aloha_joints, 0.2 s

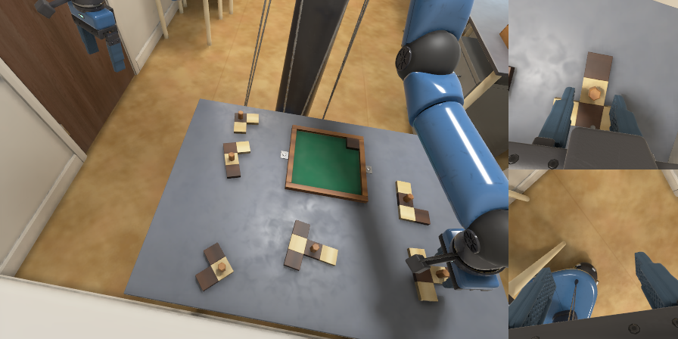R joints 19 7 109 0 -108 164, 471 -350 131, 14 -4 -99, -5 -100 4, 94. L joints 36 29 60 -21 -87 83, 468 594 53, -17 31 -94, 88 48 0, 44. Torso joints 787. Base. Camera 780 282 580, -46 -23 -86, -54 84 6
[0.628, 0.512, 1.047, -0.358, -1.517, 1.453, 0.47, 0.334, 0.118, 1.910, 0.006, -1.881, 2.861, 1.00, 0.787, 0.000, 0.000, 0.000]

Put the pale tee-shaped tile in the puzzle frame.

[0.632, 0.523, 1.010, -0.358, -1.492, 1.458, 0.47, 0.334, 0.118, 1.910, 0.006, -1.881, 2.862, 1.00, 0.787, 0.000, 0.000, -0.001]
